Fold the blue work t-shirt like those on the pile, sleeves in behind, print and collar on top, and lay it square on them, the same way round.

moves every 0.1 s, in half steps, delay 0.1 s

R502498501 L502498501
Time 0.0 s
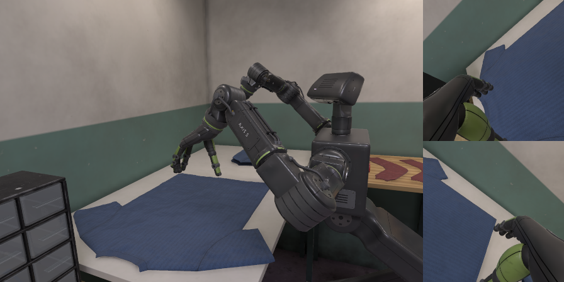C511 R520537534500600501412499547096t515488623i521606624m504606625r487607622l472604602e589511581 L489556437500600500588500453096t515512623i521394624m504394625r487393622l472396602e542554376

B495500500
B483500500
B467500500
R514494496 B455500500
B448500500
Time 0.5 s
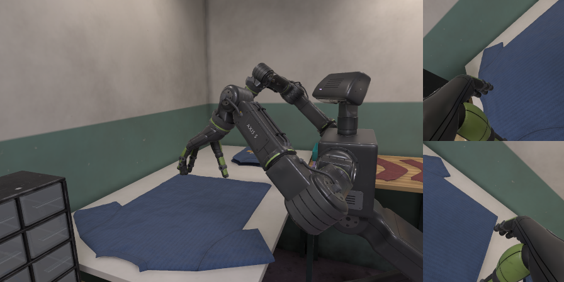C511 R531537528500600501412500547096t515488623i521606624m504606625r487607622l472604602e600510575 L499556432501600500588500453096t515512623i521394624m504394625r487393622l472396602e553555370

B449500499
B457500499
B470500500
B486500500
hold
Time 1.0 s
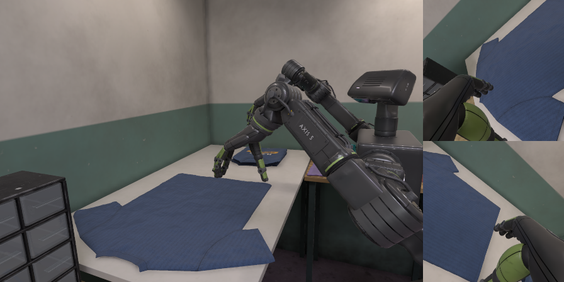C511 R550537518499600501412499547096t515488623i521606624m504606625r487607622l472604602e617511566 L518555422500600500588500453096t515512623i521394624m504394625r487393622l472396602e570554361

hold
hold
hold
hold
hold
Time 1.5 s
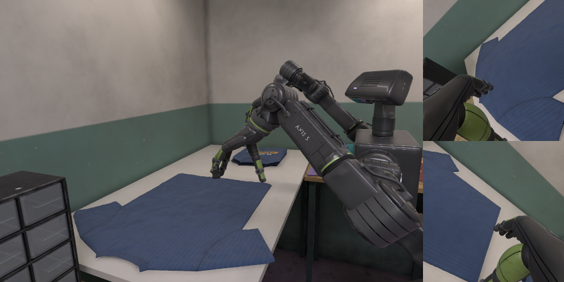C511 R549537519500600501412499547096t515488623i521606624m504606625r487607622l472604602e617511566 L517556423500600500588500453096t515512623i521394624m504394625r487393622l472396602e570554361

hold
hold
R502512507t500509501i500491501m500491500r500491500l500493504 L502508504t500491501i500509501m500509500r500510500l500507504
R504526511t500512501i500488501m500488500r500488500l500491505 L505516504t500489501i500512501m500512500r500512500l500509505
R505536517t500513501i500487501m500488500r500488500l501491504 L505522504t500487501i500513501m500512500r500512500l501509504
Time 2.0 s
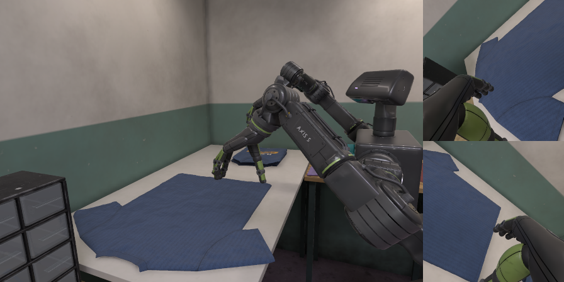C511 R549540520500600501412499547087t515496624i521597626m504599625r488599622l472599605e617512567 L517558423500600500588500453087t515504624i521403626m504402625r488402622l472401605e570556361

R503540518t500512500i500489500m500488500r500488500l501490504 L505526504t500488500i500511500m500512500r500512500l501510504
R504546521500498500500t500512500i500489500m500488500r500488500l500492502 L506532505500498500500t500488500i500511500m500512500r500512500l500508502
R505550522t500512500i500490500m500488500r500488500l500484502 L507534503t500488500i500510500m500512500r500512500l500516502
R505554522t500512500i500489500m500488500r500488500l500487500 L507536503t500488500i500511500m500512500r500512500l500513500
R507556523t500504500i500498500m500499500r500495500l500495500 L506538505t500497500i500502500m500501500r500505500l500505500
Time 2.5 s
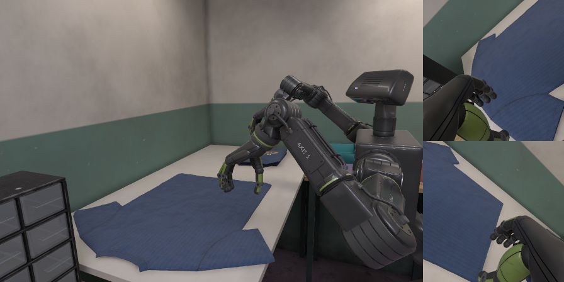C511 R550552525500600501411499546054t515512624i521582626m504582625r488582622l472581610e618517573 L518566424500600500589500454055t515488625i521418626m504418625r488418622l472419610e569564361

R505560525t501518497i500491499m500496499r500495500l500498500 L506542505t501482497i500509499m500504499r500505500l500502500
R507564526498498499500t500502500i500496500m500496500l500499500 L509544505500498500500t500497500i500504500m500504500l500501500
R507564526t500504500i500496500m500497500 L509544505m500505500
R506564528t501517496i500489498m500493499 L509542505t500492499i500506499m500503500
R506564528t500497500i500501500m500499500 L507542503t500502500i500499500m500501500
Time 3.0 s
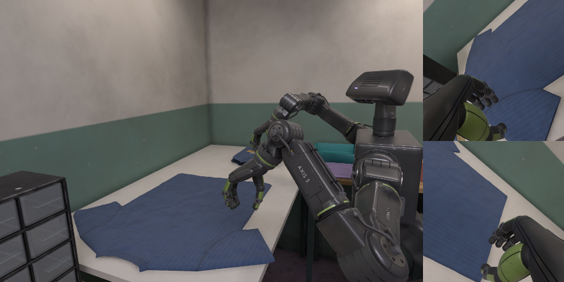C511 R551571532500600501411500545032t515526623i521571625m504575625r488575622l473577609e619527583 L520579425500600501589500454036t515478624i521427625m504425625r488425622l472423609e568581363

R505562525i500503500e508526522 L506542505500498500500i500498500
R505560525500498500500 L506542505
R507558523 L507540503
R507556523 L507536503497498500500
R505552522 L507534503
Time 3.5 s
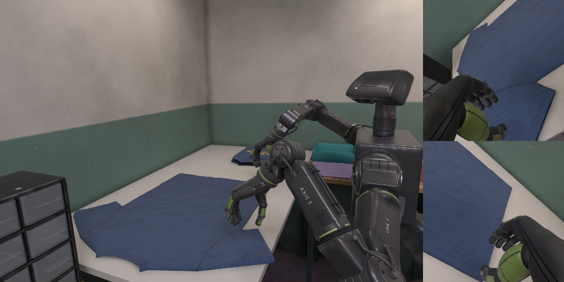C511 R552586538500600500410500544040t515519624i521574625m504574625r488575622l473577609e621533588 L521590425500600501590500455039t515480624i521426625m504426625r488425622l472423609e571591365

R505548519 L506532505
R505542517 L505528504
R505536517500498500500 L506524502
R504528514 L506520502
R502516510 L503510503
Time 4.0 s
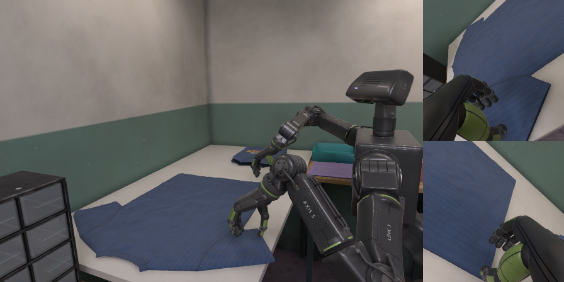C511 R553598543500600500410500544040t515519624i521574625m504574625r488575622l472577609e623541592 L523598426500600500590500456040t515480624i521426625m504426625r488425622l472423609e575598367

hold
hold
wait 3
L503496503
R503498503
hold
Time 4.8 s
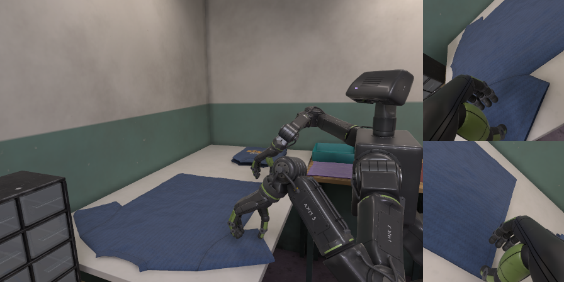C511 R553599543500600500410500544040t515519624i521574625m504574625r488575622l473577609e623542593 L523599426500600499590500456040t515480624i521426625m504426625r488425622l472423609e575600367

R502498501
hold
hold
R502508504 L502508501
R502518507 L501518498
R501528508 L503526497502498501500
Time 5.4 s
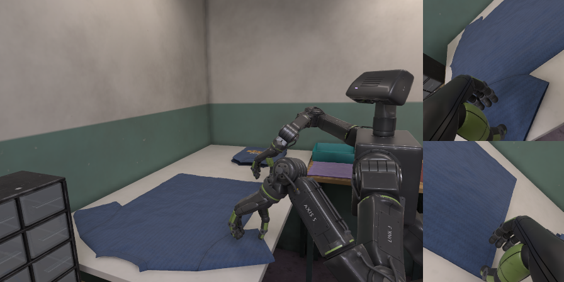C511 R553600544500600500410500544040t515519624i521574625m504574625r488575622l472577609e623542593 L523600426500600500590500456040t515480624i521426625m504426625r488425622l472423609e576600367

R501530508499500502500 L501528496
R501528508 L501528496500500500500
R502522507 L503522497
R502512504 L501512498
hold
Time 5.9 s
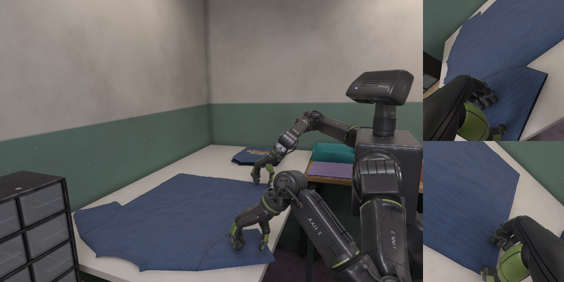C511 R553607546500600500410500543040t515519624i521574625m504574625r488575622l473577609e624547594 L523608424500600500590500457040t515480624i521426625m504426625r488425622l472423609e582607369

R500500503 L502498501
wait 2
R502498501
R502500501 L502500501
R502502501 L502502501
R502504501 L502504501
R502506501 L502504501
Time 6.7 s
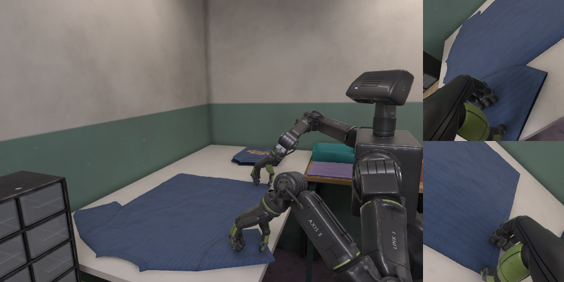C511 R553608546500600500410500544040t515519624i521574625m504574625r488575622l472577609e624547594 L523608424500600500590500457040t515480624i521426625m504426625r488425622l472423609e582608369

R502506501 L502504501
R502506501 L500504503
L500506503
R502506501
R502508501
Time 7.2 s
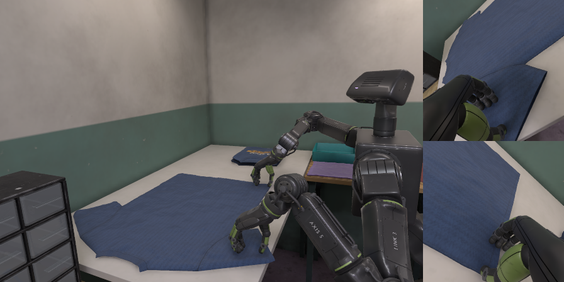C511 R553608546499600500410499543040t515519624i521574625m504574625r488575622l473577609e623548594 L523609424499600500590501457039t515481624i521426625m504426625r488425622l472423609e583609369

Ri500501501
Rm500501501 Lm500499500
hold
Lt500501501m500499501
hold
R502508501m500501501
Ri500502500
hold
R500508503t500504501i500494500m500495501r500495500l500495500 L499504502t500495500i500505500m500505500r500505500l500505500
R497506503t500504500i500494500m500495500 L497504503
R497508503500500500500t500505500i500494500m500495500r500495500l500495500 L496504505t500494500i500505500m500506500r500505500l500505500
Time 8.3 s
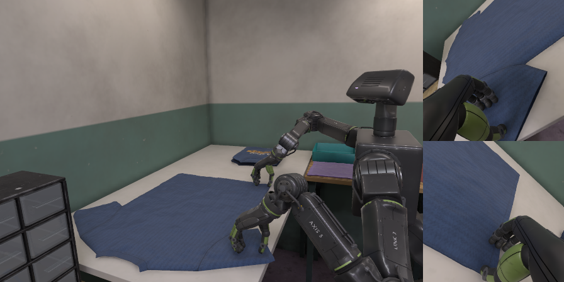C511 R552608546498600500410498544034t515521625i521570626m504571625r488571622l472573609e623548594 L523609425500600500590500457034t515478625i521429625m504429625r488429622l472427609e582608369

R497508503t500505500i500494500m500495500r500495500l500495500 L493504505t500494500i500505500m500505500r500505500l500505500
R497506503500500500500i500494500m500495500r500495500l500495500 L493504505t501494500i500505500m500505500r500505500l500505500
R496506505t500504500i500494500m500495500r500495500l500495500 L493506505t501494500i500505500m500505500r500505500l500505500
R496508505t500505500i500493500m500495500r500495500l500495500 L493504505t501494500i500505500m500505500r500505500l500505500
R493508505t500505500i500493500m500495500r500495500l500495500 L495504503t500494500i500505500m500505500r500505500l500505500
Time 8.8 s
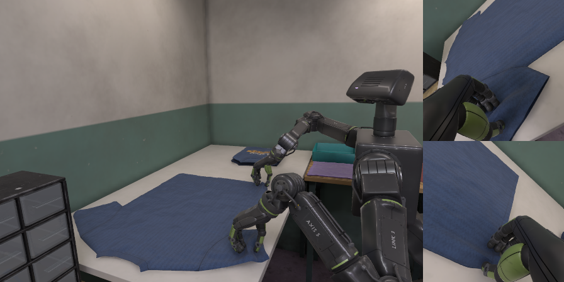C511 R551608547497600501410497543021t515527625i521563626m504564625r488564622l472566609e623548594 L521609425500600500590500457020t515471625i521436625m504436625r488436622l472434609e581607369

R493508505t500505500i500493499m500495500r500494500l500495500 L495506503t500494500i500505500m500505500r500505500l500505500
R496508505t500505500i500493499m500495500r500494500l500495500 L493504505t500493500i500506500m500505500r500505500l500506500
R496506505t500505500i500493500m500496501r500494500l500494500 L493504505t500493499i500506500m500505500r500505500l500506500
R495506503t500506500m500496500r500494500l500494500 L493504505t501493499i500506500m500506500r500506500l501506500
R495508503t500506500i500493499m500495500r500494500l501494500 L493504505t501494500i500506500m500505500r500506500l501506500
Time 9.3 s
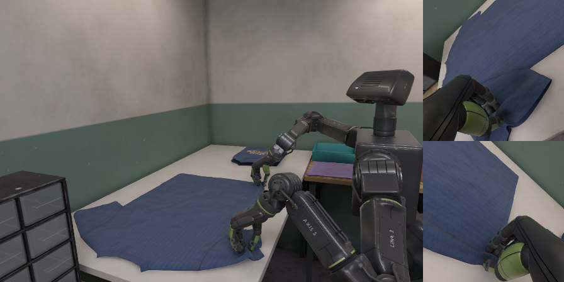C511 R549608547497600501410497544008t515532625i521554626m504556625r488556622l472558609e623548594 L520609426500600500590500457005t514463625i521443626m504443626r488443622l472443609e580606369

R495508503500500500500t500507499i500494498m500495500r500494500l501494500 L495504503t500495500i500506500m500505500r500506500l500506500
R496508505t500504499m500495500r500494500l500494500 L496506505t500494500i500506499m500506500r500506500l500506500
Rt500503499m500495500 L497506503t500496499i500507498m500506499r500505500
Rt500503499m500494500 Lt501488496i500507497m500503498
R500506503t501521493i499492496m500496497 Lt503470487i498516493m501507495
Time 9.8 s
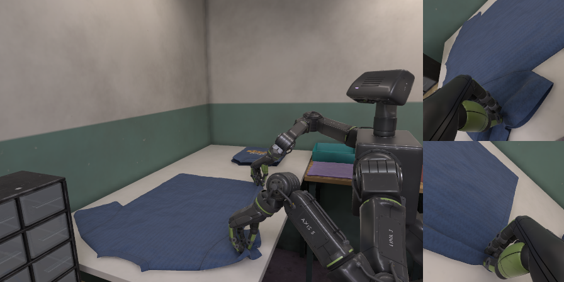C511 R548608548497600501410497543002t515533625i521549625m504550626r487547622l472549610e622548594 L519609427499600500590501457000t514462626i521449626m504449626r487452622l472451610e579606369

R502508501t504538483i498483492m501493495 Lt506456475i497524488m501511493
Rt507548472i497476487m501489492 L499504502t507453471i496527486m501513493
hold
hold
Rt506545473 L502504501
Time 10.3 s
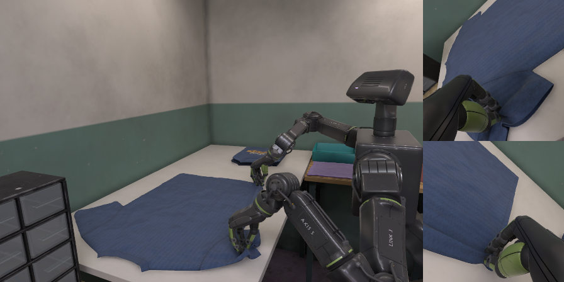C511 R548608548497600501410497544000t516536625i521551626m507551625r488547622l472549609e622548594 L519609427499600500590501457000t514459625i522449626m505449626r487453622l472451609e579606369

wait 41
R500506503
R500502503498500496500 L499498502
R499498502498500493500 L499490502
R499494502m498487493 L499480502
R500488503498500499500 L499470502
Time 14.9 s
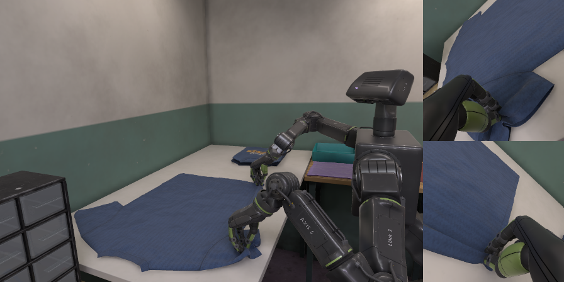C511 R548608548500600500410500544000t516537625i521551626m507551625r488547622l472549609e622548594 L518608427500600500590500457000t514458625i522448626m505448626r487453622l472451609e578605369

R500484503 L496464505
R497480503i497474486 L493462505
R497478503 L491458505
R495478503 L485454509m500514492
R493478505 L480450512
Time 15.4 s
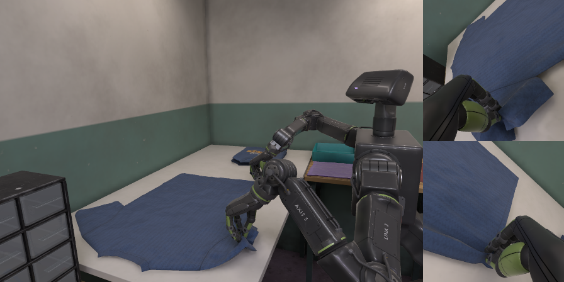C511 R548604548500600500410500544000t514540624i521551626m503550625r488547622l472549609e623546594 L517599427500600500590500457000t514458625i522448626m505448626r487453622l472451609e572597367

R492478507 L476450514
R491476508 L472452516500502500500
R488478508 L468456518
R489482507 L469464516e510356475
R491486508 L473470511e529330483
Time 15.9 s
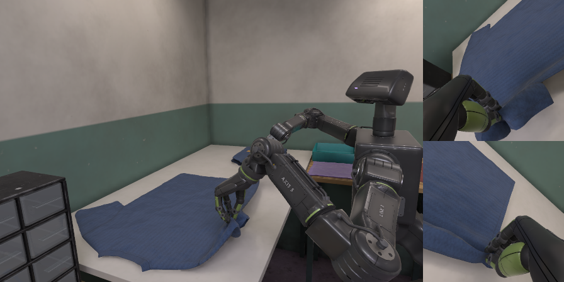C511 R545598550500600500410501544000t514540624i521551626m503550625r488547622l472549609e623544593 L509587431501600500590499456000t514458625i522448626m505448626r487453622l472451609e566575364

R492486507 L474472513500500500500e524352502
R488486508 L465470515
R484486510 L455474523
R481488510 L451474525
R481488510 L451476525
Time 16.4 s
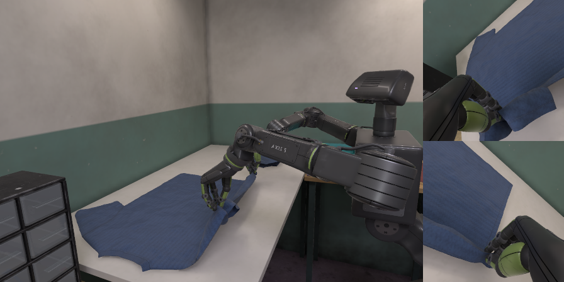C511 R541595552500600500410501544000t514540624i521551626m503550625r488547622l472549609e621543592 L498579436501600500590499457000t514458625i522448626m505448626r487453622l472451609e568535368

R484490510 L453480523
R484492510 L454486522
R487496510 L457490522
R488496508 L464494519
L481496510
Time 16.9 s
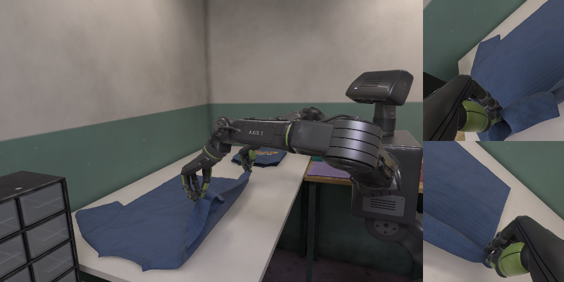C511 R536593554501600499410501544000t514540624i521551626m503550625r488547622l472549609e620543591 L486575442501600500590499456000t514458625i522448626m505448626r487453622l472451609e562527377

R500498503
L503496500
hold
R502498501
hold
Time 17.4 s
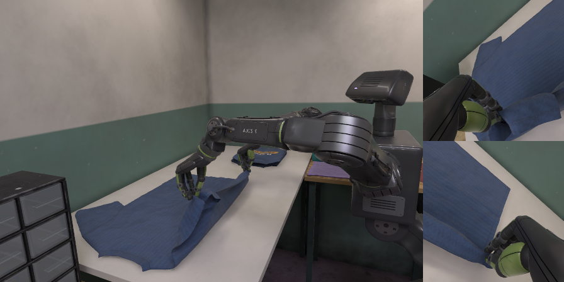C511 R535593555500600499410501544000t514540624i521551626m503550625r488547622l472549609e619543591 L484575443501600500590499456000t514458625i522448626m505448626r487453622l472451609e560526379

L503498500
L504498498
L504496498
hold
hold
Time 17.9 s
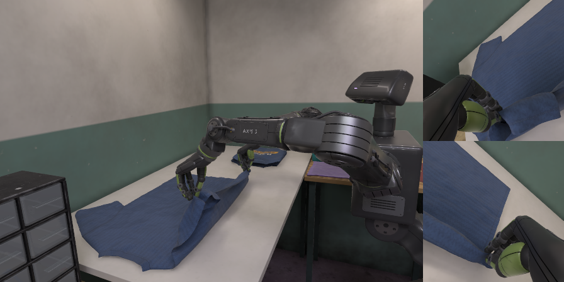C511 R535593555500600499410501544000t514540624i521551626m503550625r488547622l472549609e619543591 L484575443501600500590499456000t514458625i522448626m505448626r487453622l472451609e561526379

hold
hold
hold
hold
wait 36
R496494505498500493500 L485494509
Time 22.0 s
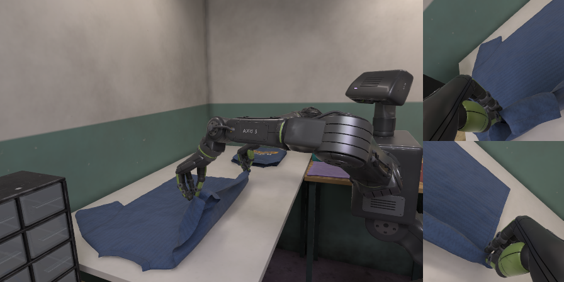C511 R535593555500600499410501544000t514540624i521551626m503550625r488547622l472549609e619543591 L484575443501600500590499456000t514458625i522448626m505448626r487453622l472451609e561526379

R490492510496500489500 L466492516499500502500
R483496515494500488500 L452498521
R482502516493500487500 L448504522
R482504516493500487500 L448510522
R483504515494500488500 L451516519
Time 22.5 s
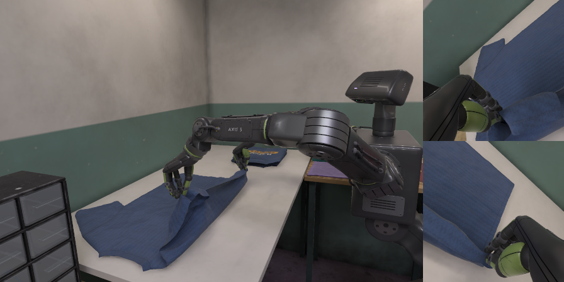C511 R531593558513599494411514543000t514540624i521551626m503550625r488547622l472549609e615543588 L471576448501600500590499456000t514458625i522448626m505448626r487453622l472451609e553525390

R486506514494500488500 L454520519
R486510514493500487500 L456522519
R484514513493500487500 L459526518
R487514510494500488500 L465528518
R491512508494500488500 L471526513
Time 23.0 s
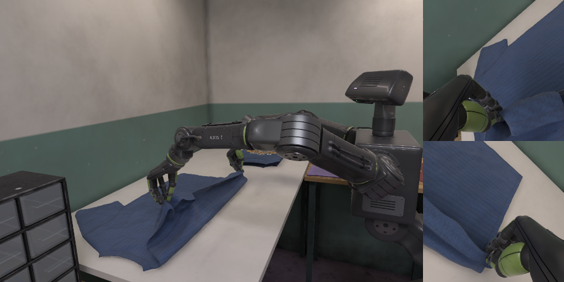C511 R527596560524596488413527542000t514540624i522552626m503550625r488547622l472549609e610546584 L460583453501600500590499456000t514458625i522448626m505448626r487453622l472451609e545528399

R493508505494500488500 L480520509
R497504503496500492500 L491510505
hold
R503498503
hold
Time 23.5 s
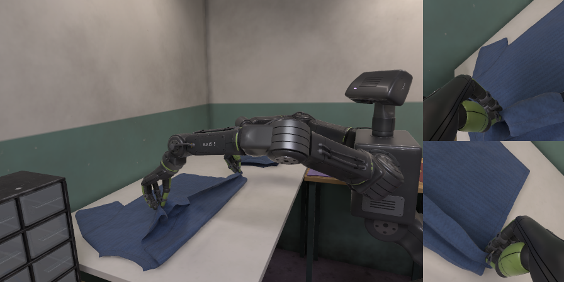C511 R526597561531594485416535541000t514540624i522552626m503550625r488547622l472549609e605548581 L456587455500600500590500456000t514458625i522448626m505448626r487453622l472451609e542531403

hold
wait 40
R502500501 L499504502
R502504501498500499500 L497510503
R502508501500500497500 L496516505
R502508501500500497500 L493520505
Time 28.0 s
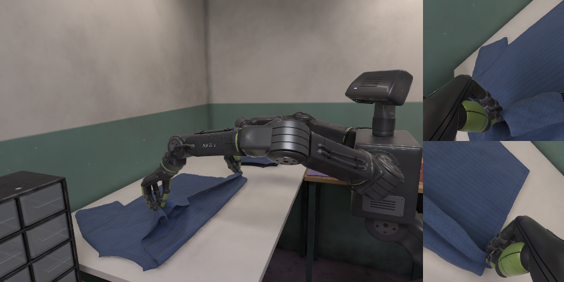C511 R525598561531594485416535541000t514540624i522552626m503550625r488547622l472549609e605548581 L455588455500600500590500456000t514458625i522448626m505448626r487453622l472451609e541532404

R502510501498500496500 L493524505499498502500
R502510501 L493526505
R502510501498500496500 L493526505
R502512501 L493528505502500501500
R499512502498500496500 L495528503
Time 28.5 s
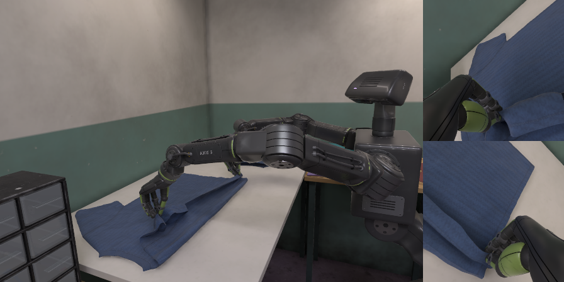C511 R525601561535592483417539541000t514540624i522552626m503550625r488547622l472549609e603550579 L453596457500600500590500457000t514458625i522448626m505448626r487453622l472451609e539536407

R499512502 L495528503
R502510501497500497500 L496524505
R502508501 L499522504
R502506501500500497500 L500518503
R502506501 L500516500
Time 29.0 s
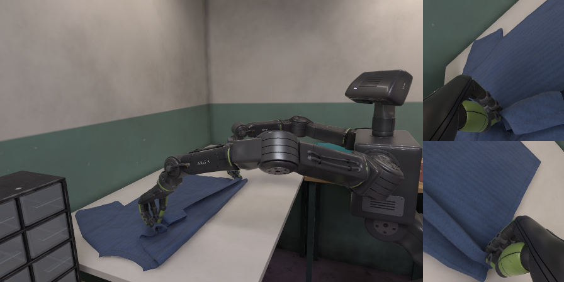C511 R525605561537591482418541540000t514540624i522552626m503550625r488547622l472549609e602552578 L451604458500600500590501457000t514458625i522448626m505448626r487453622l472451609e537539408

L500508500
hold
hold
hold
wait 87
R503496500 L506494499
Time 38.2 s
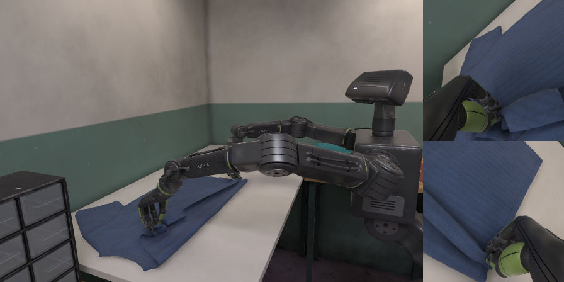C511 R524605562538591482419542540000t514540624i522552626m503550625r488547622l472549609e601552578 L451606458499600500590501457000t514458625i522448626m505448626r487453622l472451609e536540409

R504492498 L507490498
R505490497 L508486499
R507490498497498500500 L511486499
R507490498 L511488499498500499500
R507492498 L513488497
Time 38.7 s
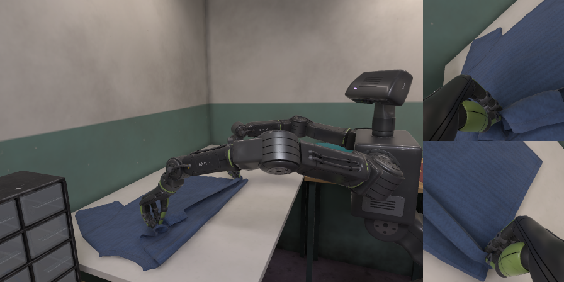C511 R525604561538590481418543539000t514540624i522552626m503550625r488547622l472549609e602552578 L453603457500600500590500457000t514458625i522448626m505448626r487453622l472451609e538538407

R505496497 L514492499
R508498496 L513496497
R508500496 L513500497
R507502498 L513502497
R505504497 L514506499
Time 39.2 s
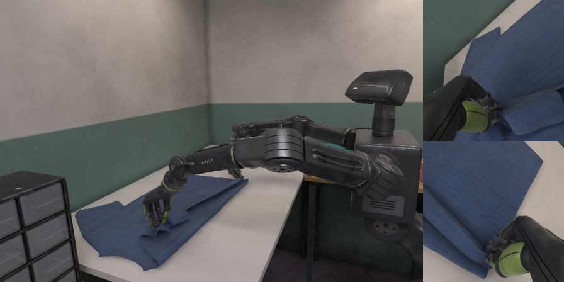C511 R526604560538591481418542539000t514540624i522552626m503550625r488547622l472549609e603551579 L455603456500600500590500457000t514458625i522448626m505448626r487453622l472451609e539536405

R505506497 L514508499
R507506498 L513508497
R507504498 L508506499
L506504499
R503500500
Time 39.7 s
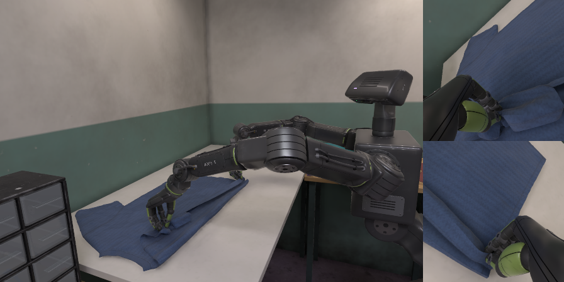C511 R527605559538591481418542539000t514540624i522552626m503550625r488547622l472549609e603552580 L458605456500600500590500457000t514458625i522448626m505448626r487453622l472451609e540536403

hold
hold
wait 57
R502498501502500504500 L500496503
R500498503504500508500 L495496503
R499496504506500512500 L492496504
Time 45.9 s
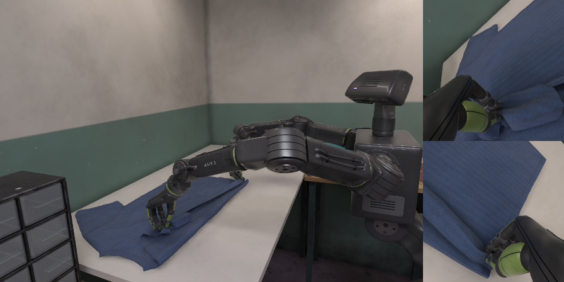C511 R527605559536591482417541539000t514540624i522552626m503550625r488547622l472549609e604552581 L457606456500600500590500457000t514458625i522448626m505448626r487453622l472451609e539536404

R496496505507500513500e509488508 L491496505500502500500
R497496503507502513500 L489496507
R497496503507502516500 L487496507502500501500
R497496503507500516500 L488494506
R497496503507500513500 L489494504
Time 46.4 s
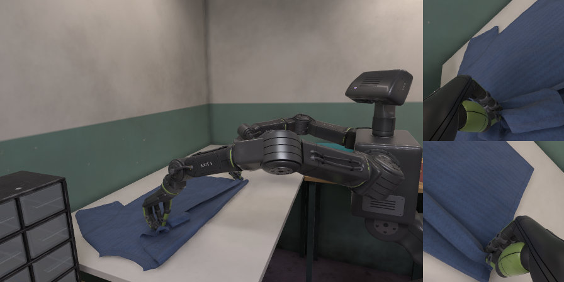C511 R525605560525596488414528542000t514540624i522552626m503550625r488547622l472549609e607550583 L454605457500600500590500456000t514458625i522448626m505448626r487453622l472451609e538538406

R497496503506500512500 L492494504500500500500
R499496502505500509500 L493496502
R502496501503500505500 L496496502
hold
hold
